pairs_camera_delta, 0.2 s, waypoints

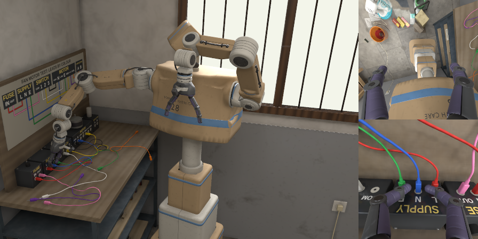R -650 229 1810, -32 85 42, -22 37 -90, 27, tips 0 -22 144, 0 21 143. L 15 -13 1409, -3 92 39, -90 -20 40, 126, tips 0 75 146, 0 -74 147. Base. Camera 981, 3 -92 -38

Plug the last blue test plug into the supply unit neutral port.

R: position x=+0 y=+3 z=+1 rotation rx=+0.1 ry=+0.0 rz=-0.1 grip=+35 thumb thumb_x=+0 thumb_y=-13 thumb_z=+3 index index_x=+0 index_y=+23 index_z=+4 | L: position x=+0 y=+0 z=+0 | base forward=+0 left=+0 turn_left=+0.0
